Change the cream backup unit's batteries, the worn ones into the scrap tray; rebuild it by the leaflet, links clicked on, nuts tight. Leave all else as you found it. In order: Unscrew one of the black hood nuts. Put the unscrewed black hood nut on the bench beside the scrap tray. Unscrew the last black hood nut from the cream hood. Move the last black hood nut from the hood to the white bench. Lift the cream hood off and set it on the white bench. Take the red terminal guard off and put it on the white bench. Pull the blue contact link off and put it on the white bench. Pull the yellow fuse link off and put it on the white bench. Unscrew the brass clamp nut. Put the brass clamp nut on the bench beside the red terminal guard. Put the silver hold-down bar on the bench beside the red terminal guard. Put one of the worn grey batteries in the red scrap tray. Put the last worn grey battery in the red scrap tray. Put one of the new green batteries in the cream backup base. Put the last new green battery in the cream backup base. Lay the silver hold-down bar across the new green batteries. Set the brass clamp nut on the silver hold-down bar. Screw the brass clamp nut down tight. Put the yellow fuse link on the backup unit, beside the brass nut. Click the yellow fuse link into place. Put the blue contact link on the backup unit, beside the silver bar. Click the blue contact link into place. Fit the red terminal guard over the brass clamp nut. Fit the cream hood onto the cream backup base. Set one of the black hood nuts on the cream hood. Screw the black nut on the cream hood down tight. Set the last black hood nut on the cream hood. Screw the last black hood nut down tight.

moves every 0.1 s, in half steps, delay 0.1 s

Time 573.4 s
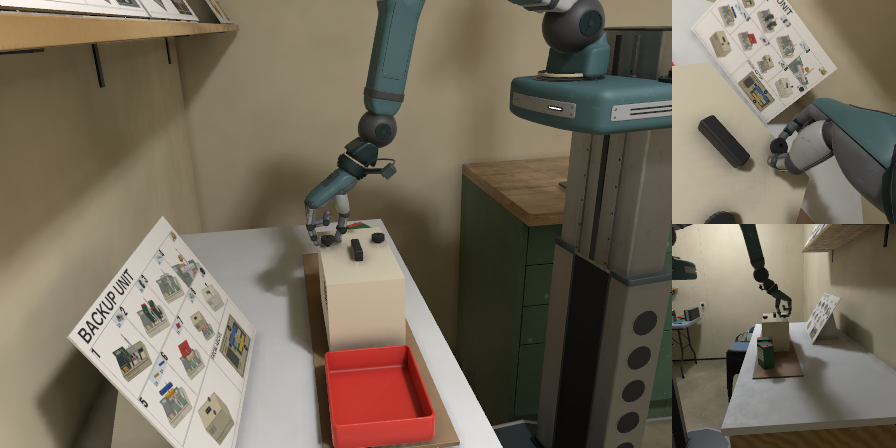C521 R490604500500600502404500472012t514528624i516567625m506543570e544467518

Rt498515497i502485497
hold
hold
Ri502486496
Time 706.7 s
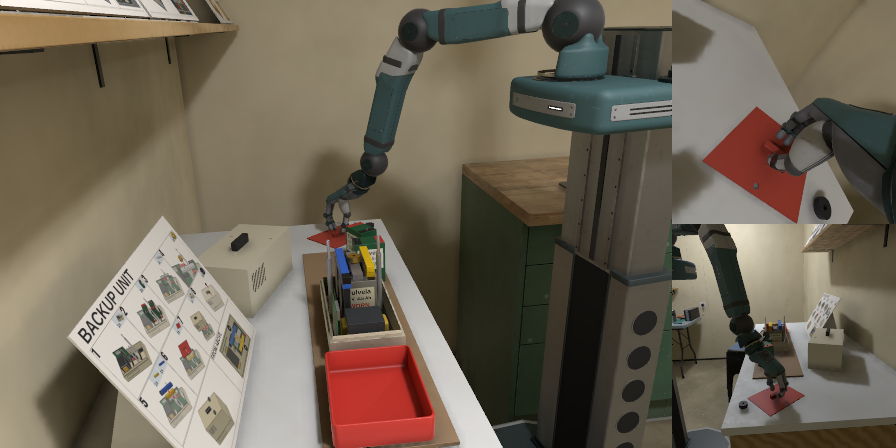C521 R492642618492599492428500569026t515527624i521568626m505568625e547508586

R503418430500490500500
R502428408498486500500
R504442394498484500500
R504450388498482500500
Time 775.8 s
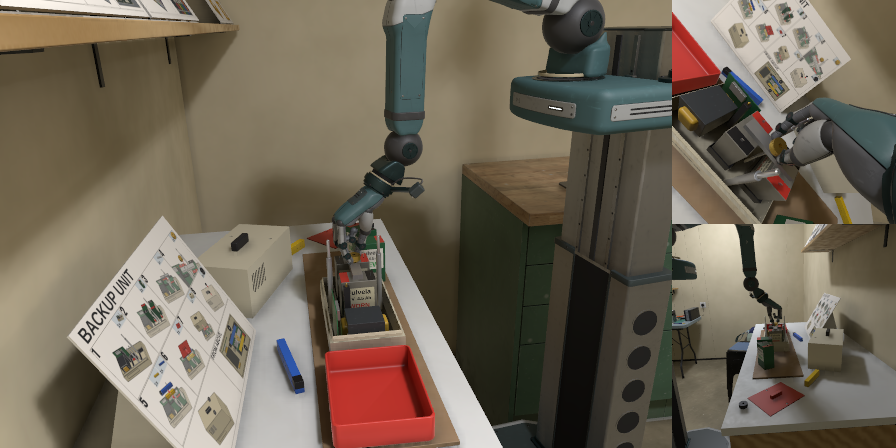C521 R503614502499600502404500470001t502536625i528560626m507544571e541474516

Rt500496499i500505499
Rt508493500i493508500
Rt514492500i487508500
Rt515493500i486505500
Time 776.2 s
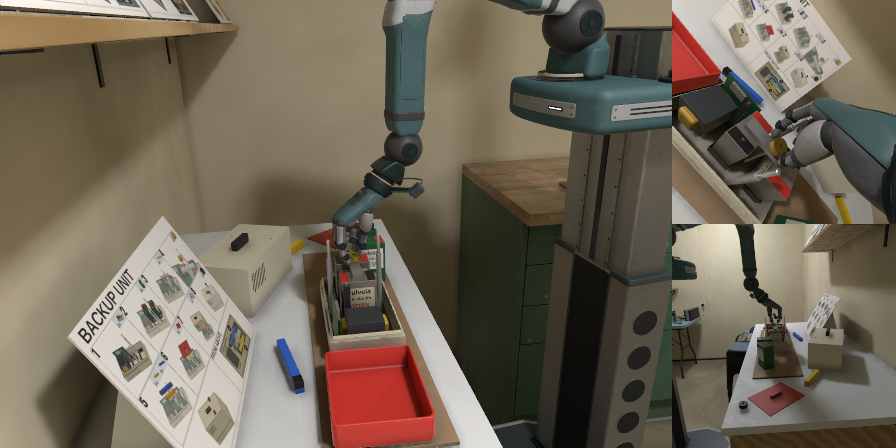C521 R503614502500600502404500470007t501533624i529565625m507544571e541474516

Rt510499499i491499499
Rt505508498i497491498
Rt502515497i501485497
Rt498515497i502485497
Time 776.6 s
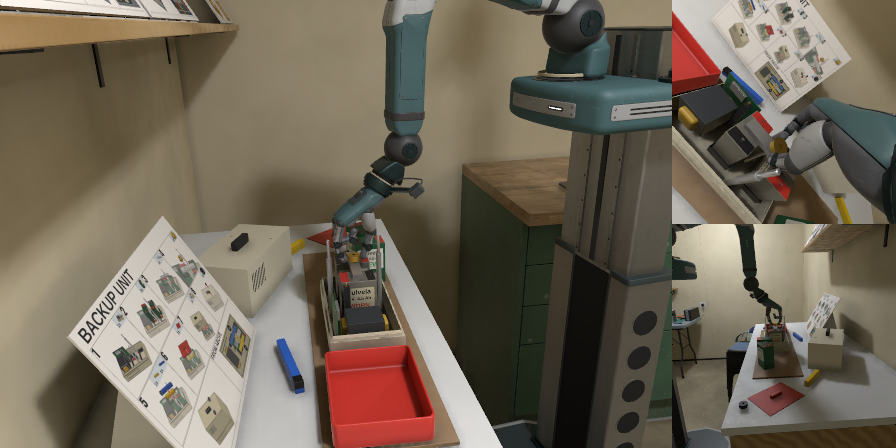C521 R503614502500600502404500470011t516529624i515567625m507544571e541474516

hold
Rt498514496i503487496
Rt497515496i503486496
Ri504486496
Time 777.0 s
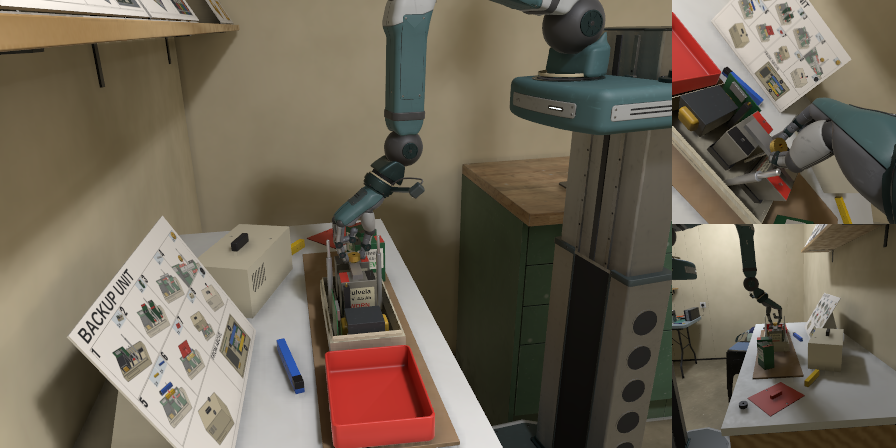C521 R503614501500600502405500470009t514531624i516565625m507544571e541474516

Rt497517497i504485496
Rt497517497i504485496
Rt499518497i503484496
Rt501518497
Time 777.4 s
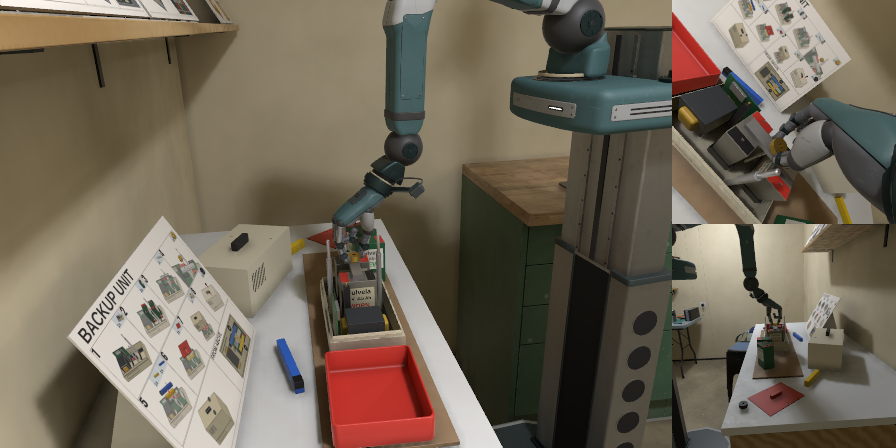C521 R503614502499600502404500470006t507533625i523563625m507544571e541474516

Rt496504500i503497500
Rt496500500i503500500
Rt495498500i504502500
Rt498497499i502503499
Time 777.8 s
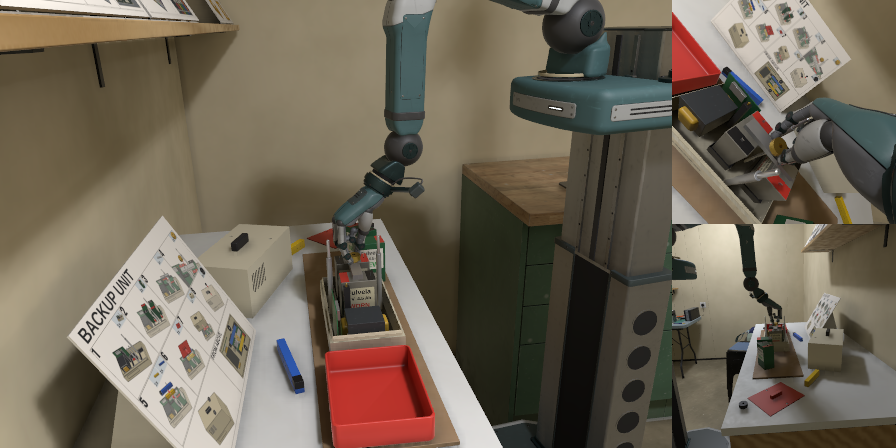C521 R503614502499600502404500470001t500536625i529560626m507544571e541474516

Rt504494500i496507500
Rt512492500i489508500
Rt516492500i485507500
Rt513497499i489502499
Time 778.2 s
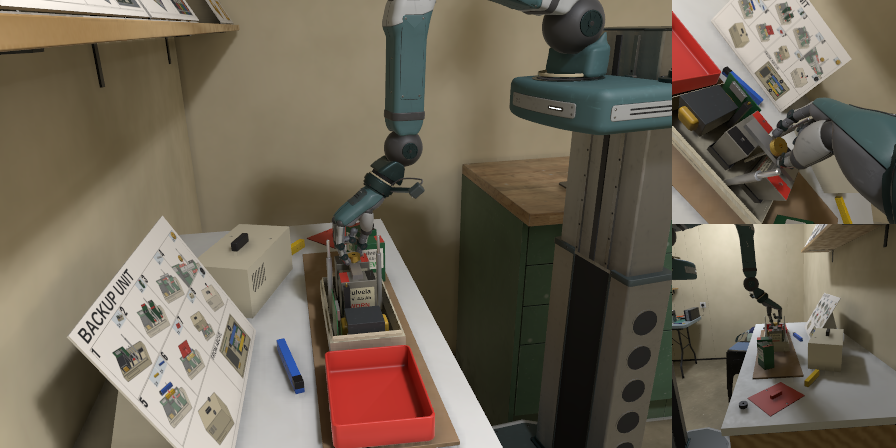C521 R503614502500600502404500470010t503531625i526567625m507544571e541474516

Rt507504499i495494499
Rt503512498i500487498
Rt501516497i501484497
Rt498514497i502486497
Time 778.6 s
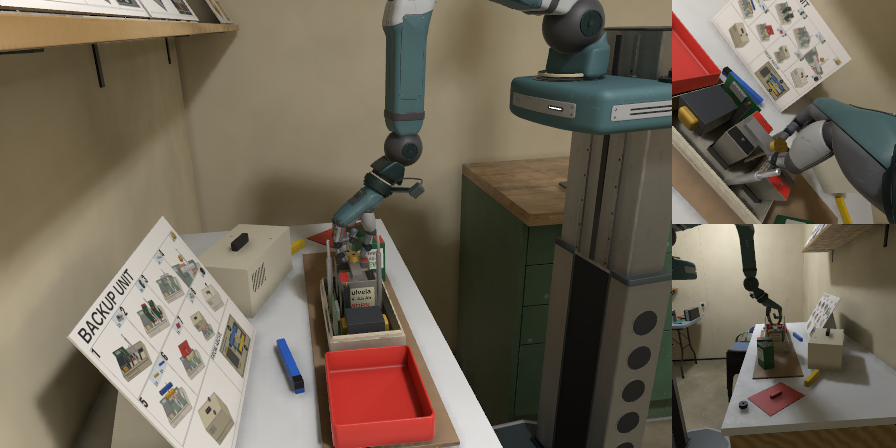C521 R503614502500600502404500470010t516530624i515566625m507544571e541474516

Rt497514496
Rt497514496i504486496
Rt497515496i504486496
Rt497516496i505485495
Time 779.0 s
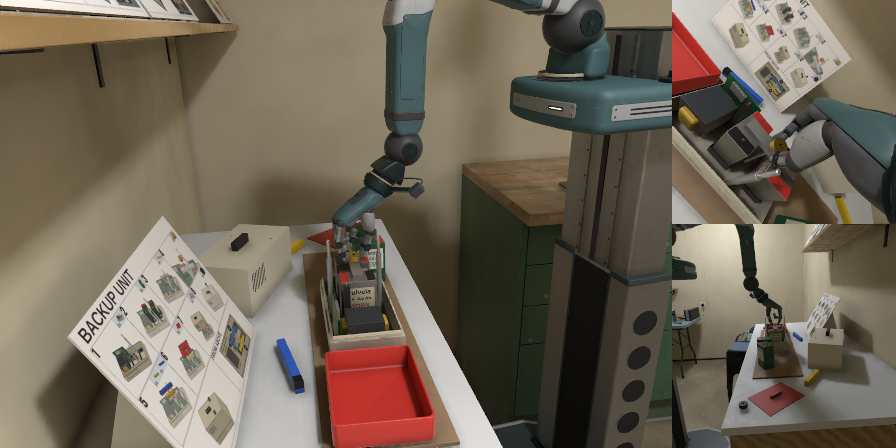C521 R503614501500600502405500470009t513531625i516565625m507544571e541474516

Rt497517497
Rt499518497i503484496
Rt501518497
Rt503517497i499485496
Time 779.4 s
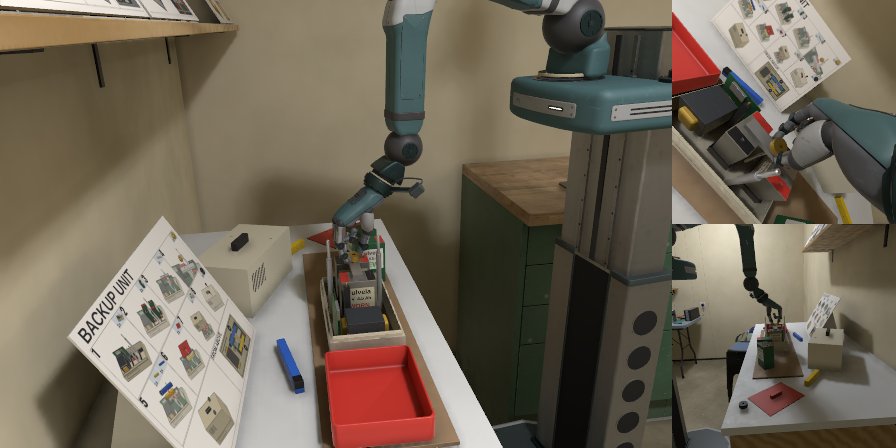C521 R503614502500600502404500470005t506534625i524563625m507544571e541474516

Rt496502500i503498500
Rt495499500i505501500
Rt496498500i504502500
Rt501495500i498506500
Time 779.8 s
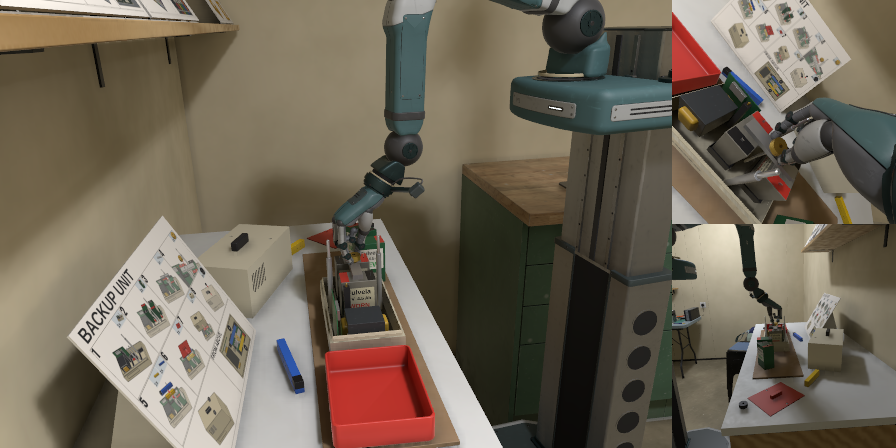C521 R503614502500600502404500470001t500536625i530560626m507544571e541474516

Rt509492500i491508500
Rt515492500i486508500
Rt515494499i487505499
Rt509501499i492498499
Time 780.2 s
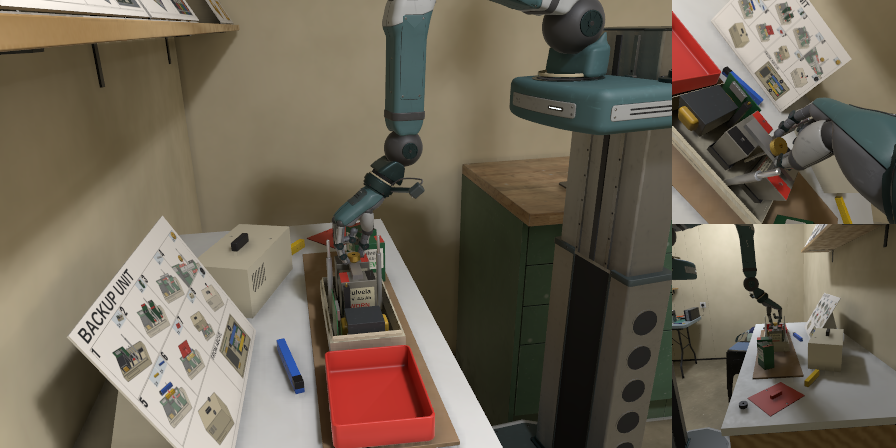C521 R503614502500600502404500470012t507529625i523569626m507544571e541474516

Rt504510498i498490498
Rt501515497i501484497
Rt497514497i502485497
hold
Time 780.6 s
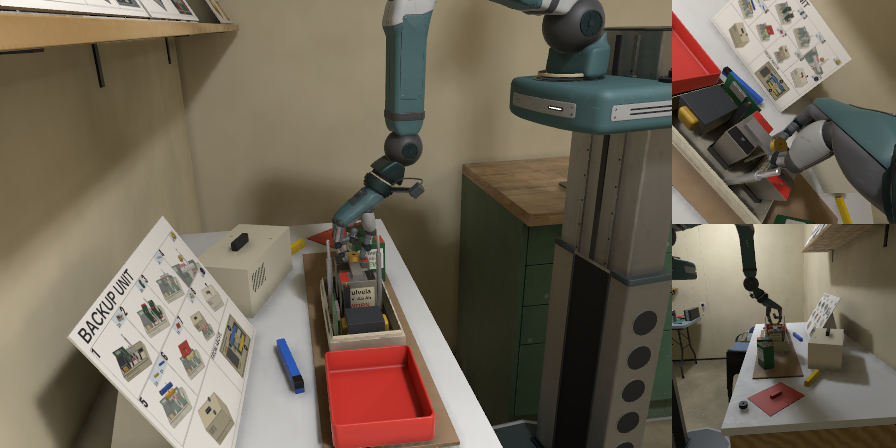C521 R503614502500600502405500470009t516530624i515566625m507544571e541474516

Rt497514496i503486496
Rt497515496i504486496
Rt497516496i505486496
Rt497517497i505485496
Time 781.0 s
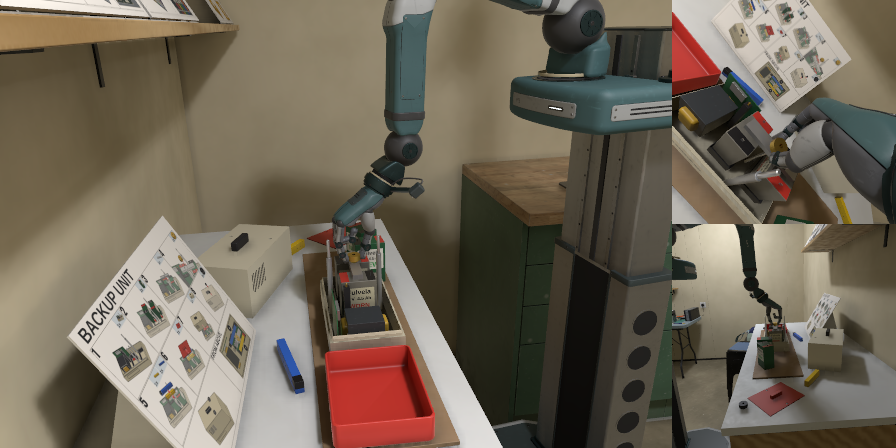C521 R503614501500600502404500470009t513531625i517565625m507544571e541474516

Rt498518497i504484496
Rt499518497
Rt502518497i500484496
Rt496503499i503497499
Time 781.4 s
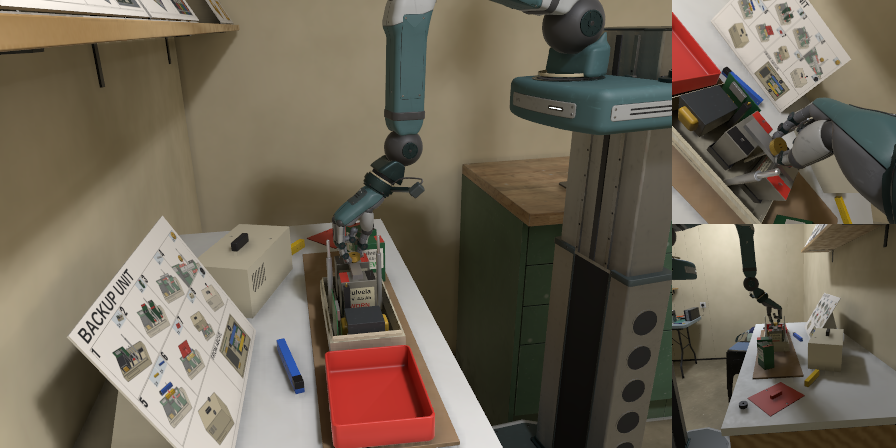C521 R503614502499600502404500470003t505535625i525562626m507544571e541474516

Rt495500499i504500499
Rt495498500i504502500
Rt499496500i501504500
Rt506493500i494507500
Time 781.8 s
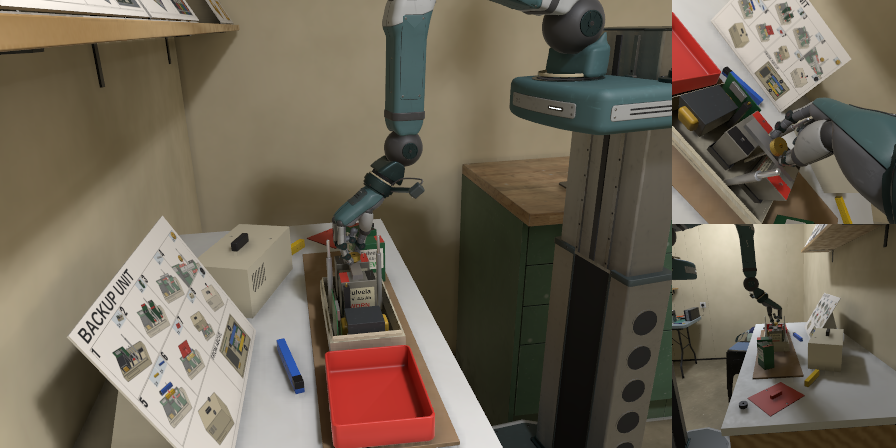C521 R503614502500600502404500470002t498535624i531561625m507544571e541474516

Rt513492500i487508500
Rt516493500i485506500
Rt512498500i490501500
Rt506506499i496493499
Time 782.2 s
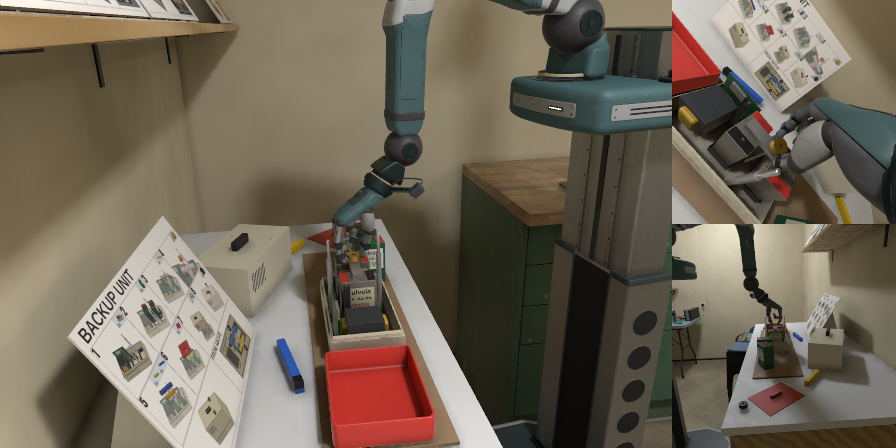C521 R503614502500600502404500470014t510528625i519569625m507544571e541474516

Rt502514497i501486497
Rt501516496i502485496
Rt497514496
Ri503486496
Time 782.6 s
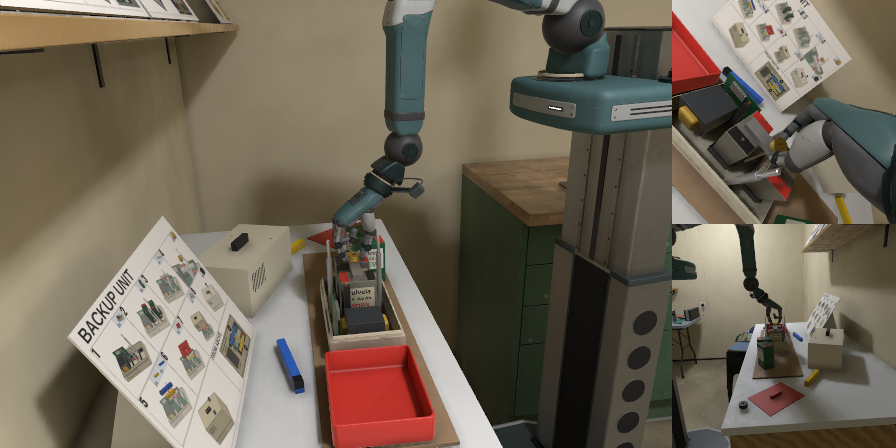C521 R503614502500600502405500470009t515531624i515565625m507544571e541474516

Rt497514496i504486496
Rt497515496i505486496
Rt497516497i504485496
Rt498517497i504485496
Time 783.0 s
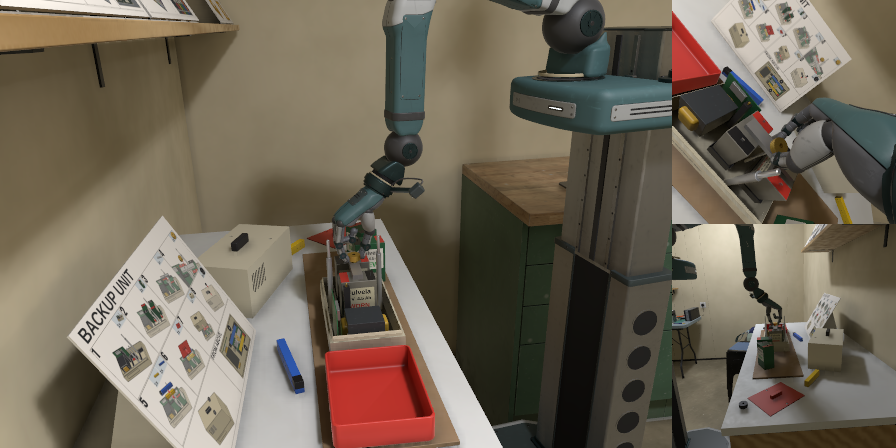C521 R503614502500600502404500470008t511531624i520565625m507544571e541474516

Rt499518497i502484496
Rt501518497
Ri498485495
Rt496501500i503499500
